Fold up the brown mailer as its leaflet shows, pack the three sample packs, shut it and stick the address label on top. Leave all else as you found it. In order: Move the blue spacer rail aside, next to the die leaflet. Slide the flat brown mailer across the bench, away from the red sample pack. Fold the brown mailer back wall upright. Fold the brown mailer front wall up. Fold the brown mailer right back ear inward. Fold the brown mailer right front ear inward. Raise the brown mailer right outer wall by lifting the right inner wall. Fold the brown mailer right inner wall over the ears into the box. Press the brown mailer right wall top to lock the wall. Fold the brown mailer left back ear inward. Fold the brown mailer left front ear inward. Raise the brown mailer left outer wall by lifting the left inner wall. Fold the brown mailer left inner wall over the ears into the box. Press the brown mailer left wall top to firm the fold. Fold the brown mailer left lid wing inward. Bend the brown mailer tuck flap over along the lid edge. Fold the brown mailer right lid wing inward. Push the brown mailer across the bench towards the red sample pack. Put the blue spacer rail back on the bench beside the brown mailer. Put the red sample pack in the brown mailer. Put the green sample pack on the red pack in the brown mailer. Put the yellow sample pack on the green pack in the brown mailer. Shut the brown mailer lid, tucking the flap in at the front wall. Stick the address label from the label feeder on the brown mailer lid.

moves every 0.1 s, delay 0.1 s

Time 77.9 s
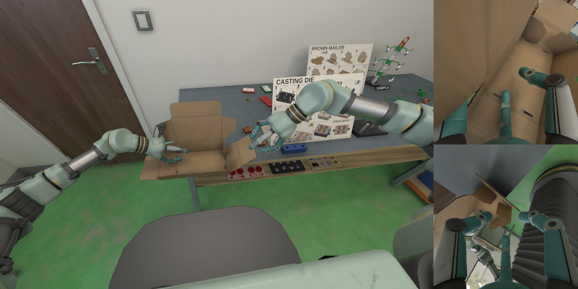C547 R539605348443582498520512403054t500465647i530517646m470518647e624555301 L462629358575559530566440455053t500534647i530483647m470483647e381590281 E492548

R516515513
hold
R500500501
hold
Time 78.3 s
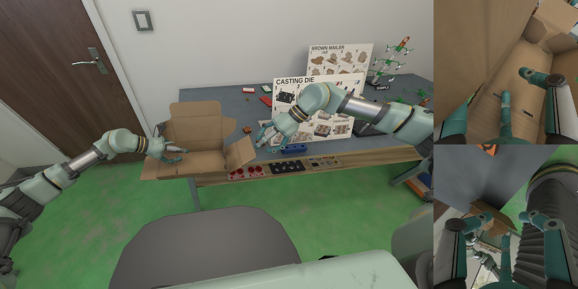C547 R545611352446584494517504402054t500465647i530517646m470518647e623556302 L462629358575559530566440455053t500534647i530483647m470483647e381590281 E492548

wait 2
Lm471464495
R498500502
R497500503
R497500503
hold
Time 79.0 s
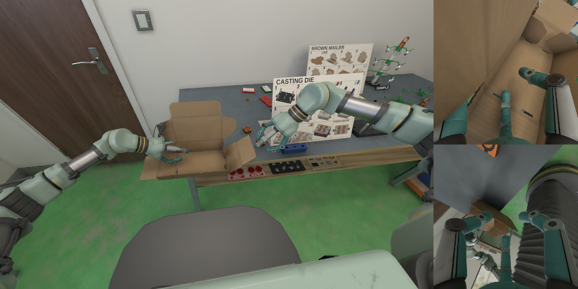C547 R545611353446584495517505402054t500465647i530517646m470518647e622556303 L462629358575559530566440455053t500534647i530483647m470483647e381590281 E492548

hold
hold
R505504499495510499500t500493500i507504500m494504500
R512509498490519499500t500485500i514508500m487507500
R517513497486527498500m488507500
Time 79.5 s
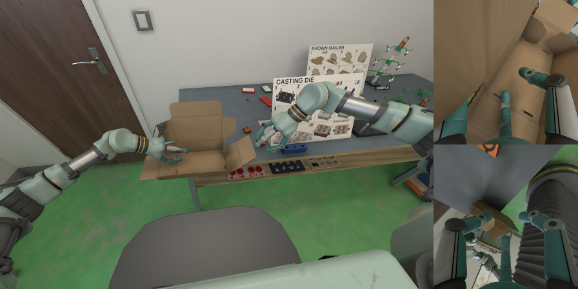C547 R545611353446584495515504401056t500464647i531518646m469518647e622556303 L462629358575559530566440455053t500534647i530483647m470483647e381590281 E492548

R517515496486528498500
R514522497489522498500e507505490
R510529497492517499500e505508492
R502528494492518501500e505508492
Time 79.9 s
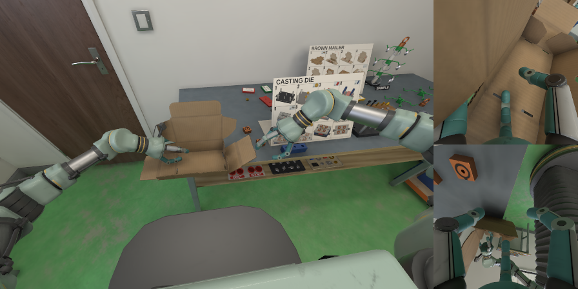C547 R551616352447584498485488402083t500450647i543525646m457525647e626558299 L462629358575559530566440455053t500534647i530482647m470483647e381590281 E492548

R493521489490523502500
R486513485489527504500
R480507484490528506500
R476499484493525512500
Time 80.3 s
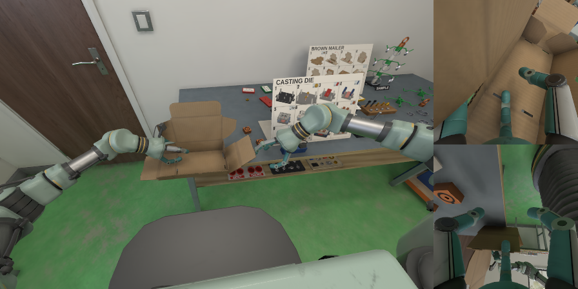C547 R550625349445583503462478410084t500450647i543525646m457525647e627561296 L462629358575560530566440455053t500534647i530482647m470483647e381590281 E492548

R471491485496522518500
R467487485499520522500
R463488486500520523500
R461492487501519522500
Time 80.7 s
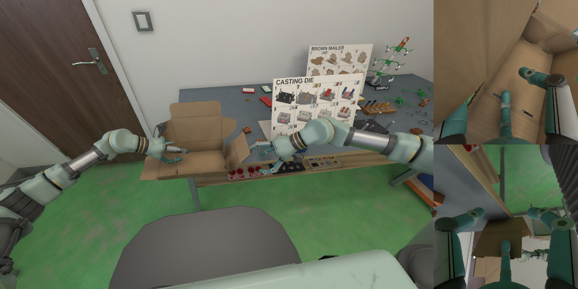C547 R541623344434573514444464425084t500450647i543525646m457525647e631564290 L462629358575559530566440455053t500534647i530482647m470483647e381590281 E492548

R459496488501517521500
R461499490503514521500
R463502493506510522500
R465503494508507520500
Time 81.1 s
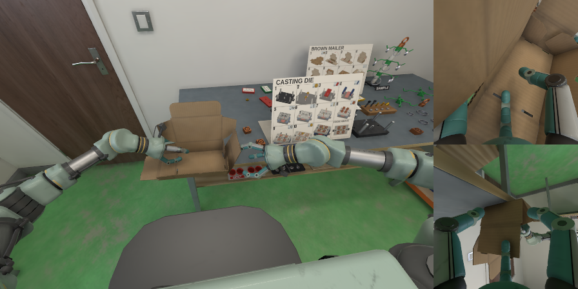C547 R528621341422555531440452436084t500450647i543525646m457525647e631570288 L462629358575559530566440455053t500534647i530482647m470483647e381590282 E492548

R467503494507508512500
R470501494505510504500e479568480
R480499497503510499500e481554483
R490498500502507498500m500502499
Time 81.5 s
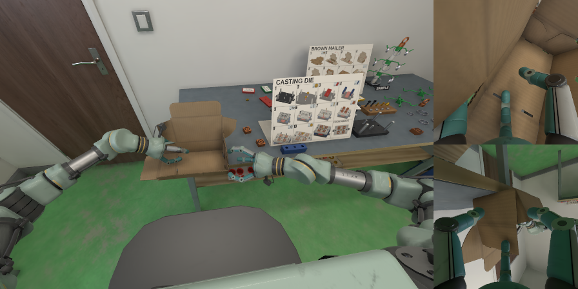C547 R517622339418539541443447437084t500450647i543525646m457524647e626589283 L462629358575560530566440455053t500534647i530482647m470483647e381590281 E492548

Li498504499
Rm499503500
Rm499503500
Rm498503501 Lm471464496
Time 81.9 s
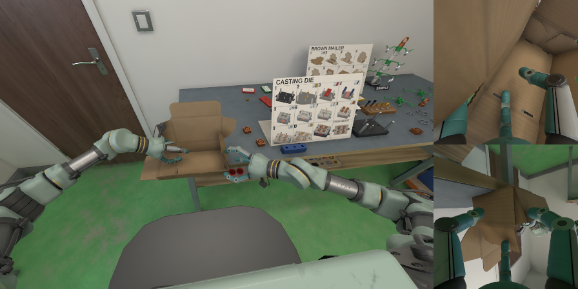C547 R515621339421539547439448440083t500450647i543525646m457524646e624596280 L462629358575559530566440455053t500534647i530482647m470483647e381590282 E492548

R498500501502500499500t500506500i495497500m505498501
R495500504507499498500t500512500i490494500m511495501e495509498
R493500506513498497500t500512500i494496500e491516495
R492501508517497495500t500512500i502501500m511495500e490521492
R493501508516496494500t500512500m511495500e489518495
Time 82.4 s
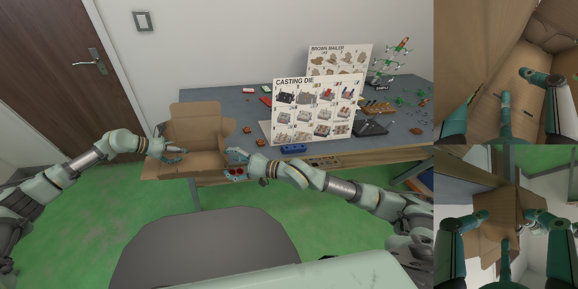C547 R514621340421537549439453436069t500460647i538522646m462521647e622599280 L462629358575559530566440455053t500534647i530482647m470483647e381590282 E492548

R493502506509495493500t500512500m512494500e492508504
R492502504501494492500t500505500m512494499e494497515
R492502503495493490500t500503500i499499500e496487524
R492502503492493488500t500504498i492494500m508497497e495483530
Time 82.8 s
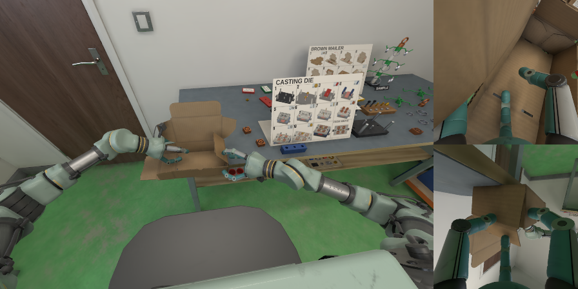C547 R512621342420535549440466427058t500473647i543526646m470516648e620602280 L462629359575559530566440455053t500534647i530482647m470483647e381590282 E492548

R492501502490495484500e491480535 Li497505498
R493501501489497479500t500505498i490494499m507497497
R492500500488497476500i493496499
R492501500487497474500m505497499
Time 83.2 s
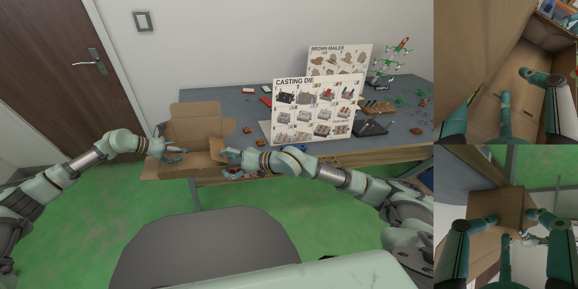C547 R510622342425552540439468427051t500475645i539523647m474515646e617596290 L462629358575560530566440455053t500534647i530482646m470483647e381590282 E492548

R492501500486496471500i495496499
R494502500483493469500 Li497505499
R499504501479486472500
R503505502475478479500
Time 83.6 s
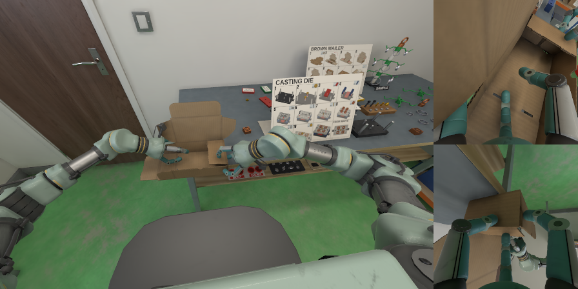C547 R509623342444578528434478429046t500475645i536522646m477514645e608588307 L462629358575560530566440455053t500534647i530483646m470483647e381590282 E492548

R506506505473470487500
R506503507477469493500t500504500i498498500m507498498
R502501507489476492500i498498500m506498498 Li497504499
R499499506503485489500i498499500
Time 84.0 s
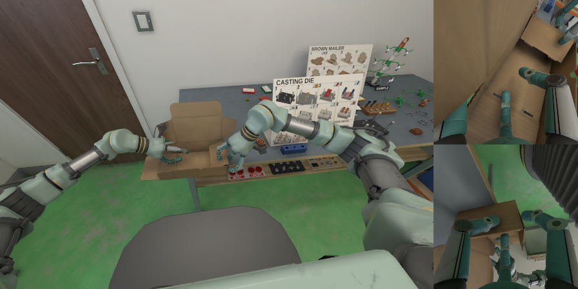C547 R511625343458590490451468419043t500479645i533519645m474513646e599578318 L463629358575559530566440455053t500534647i530483646m470483647e381590281 E492548

R496498504514491486500
R496498504517494487500
R497498503512497491500
Rm505497499
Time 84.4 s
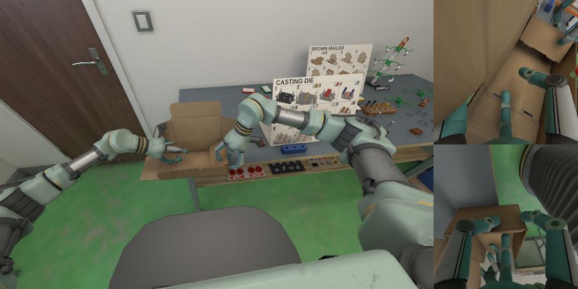C547 R511624344472596493460481411040t500480645i532518645m476514645e593572323 L462629358575559530566440455053t500534647i531482646m470483647e381590281 E492548

hold
R499500502501500499500
hold
hold
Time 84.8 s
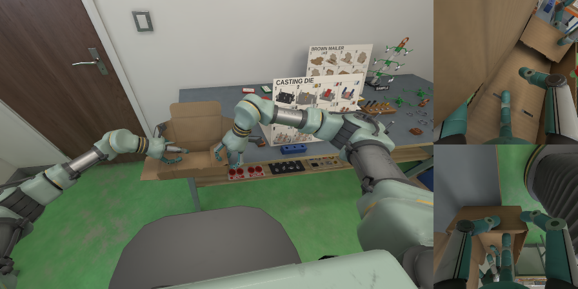C547 R511624345475597497460487409040t500480645i532518645m477515645e592570324 L462629358575559530566440455053t500534647i531482646m470483647e381590281 E492548

hold
R497506502501500493500
R496511503501500487500
R495516503502500484500
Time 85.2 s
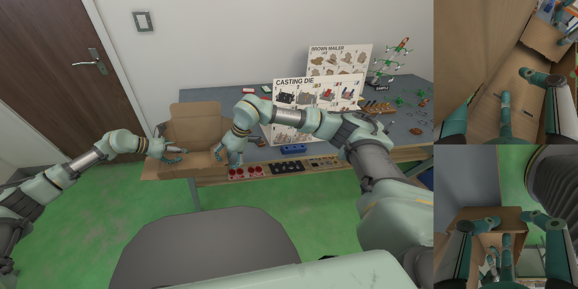C547 R511625345478598498459489409039t500481645i532518645m478515645e591570325 L462629358575559530566440455053t500534647i530482646m470483647e381590282 E492548

R495520503502499484500
R496522502501499487500
R497522501501499489500t500502499i498499500m504497499
R498516500500500493500t500504499i497498500
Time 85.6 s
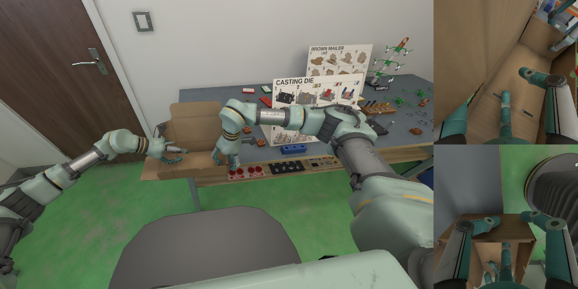C547 R510630346495600500458498409038t500480645i532518645m479513645e582567329 L462629358575559530566440455053t500534647i530482646m470483647e381590282 E492548

Rt500505498i496498499m506497498
Ri496498499m507495498 Li496505499
Rt500506498i496498498m508494497
Ri496498499m509494497
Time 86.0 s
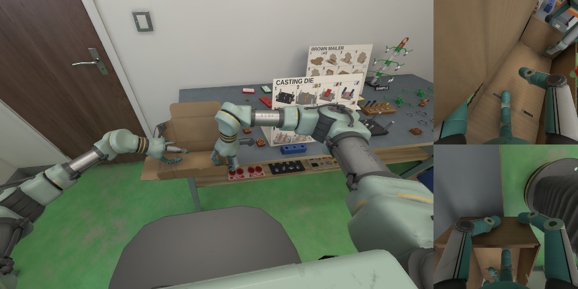C547 R510632346499600500458500409035t500481644i527516645m478514644e579567330 L462629358575559530566440455053t500534647i530482647m470483647e381590282 E492548

Rt500507498i496498499m510493497
Rt500508497i496498499m511492496 Li496505499
R499505499t500509497i496498499m512492496
R499504499t500509496i496498499m513491495
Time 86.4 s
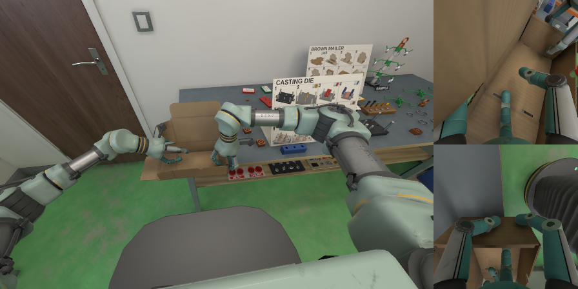C547 R510632346499600501458500409032t500481644i523514643m479514644e579567330 L462629358575559530566440455053t500534647i530482647m470483647e381590282 E492548

R500504499t500510496i496498499m514490494 Lm471464495
R500502499t500511495i496497498m515490493
R500500499m517489493
R500497499t500512495i496498499m518488492
R500495499t500513494m519487491
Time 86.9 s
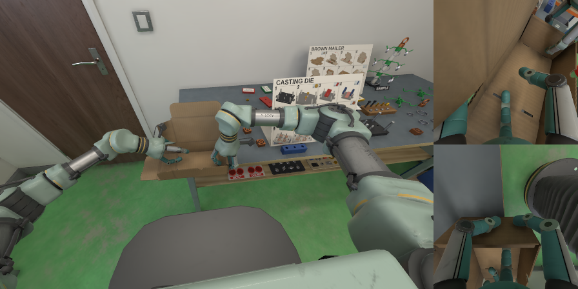C547 R510632346499600500458500409028t500482644i520511642m479514644e579567330 L462629358575559530566440455053t500534647i530483647m470483647e381590281 E492548

R499493499500499499500t500514494i496499499 Li497505499
R499492499t500514493i495499498m519486489
R499491499t500515492m520485488
R500490499t500520491i491496496m525482486
